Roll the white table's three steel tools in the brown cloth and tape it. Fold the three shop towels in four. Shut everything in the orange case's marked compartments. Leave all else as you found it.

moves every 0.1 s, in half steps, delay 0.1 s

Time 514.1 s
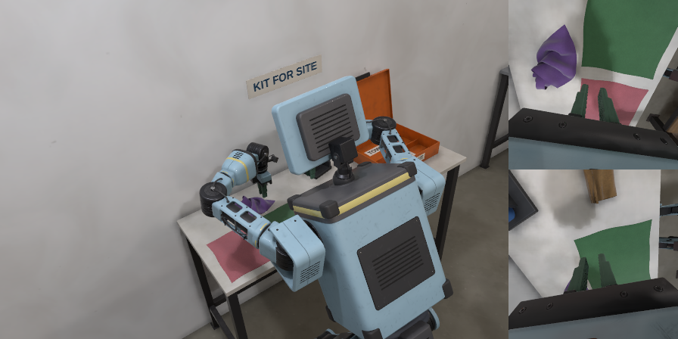C535 R532767609501600499546499411020e609717607 L477767583500600500547500412019e440713517

hold
hold
hold
R490528515 L498530512500498500500
R481558530500498500500 L499558522500494500500
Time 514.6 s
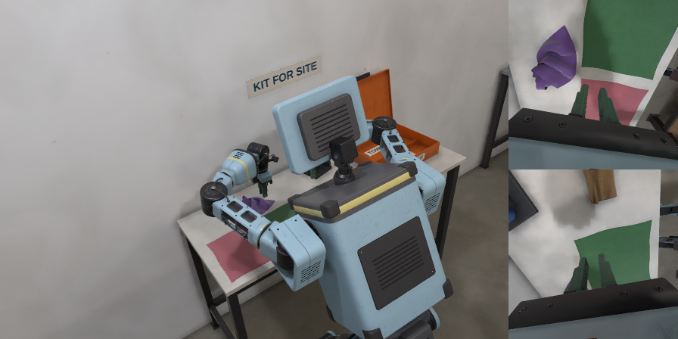C535 R532767609500600499546499411020e609717607 L477767583500600500547501412019e440713517

R476572535 L496572528500494500500
R474568535502498500497 L496570528500494500497
R477568531502496502500 L496572524500494500500
R479568529 L499570522500494498500
R484566524 L499564520
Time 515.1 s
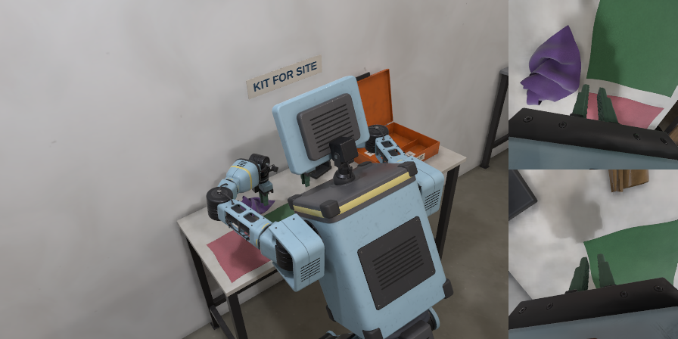C535 R526786618500600499548499412017e603726607 L476786590500600500552500414016e443722522

R487558518 L498558516502498500500
R492542511 L498544510
R495526505502500500500 L499526506
L500510502
R500504500 L500504500
